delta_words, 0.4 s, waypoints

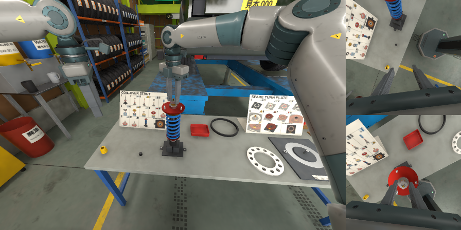R 3 276 506, 1 100 0, 75 0 -67, 38. L -279 235 363, 0 100 0, 44 0 -90, 62. Base. Head 0 36. Camera 663, 0 59 81, 100 0 0

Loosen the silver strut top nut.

R right 0 cw 51 L right 0 B500500500
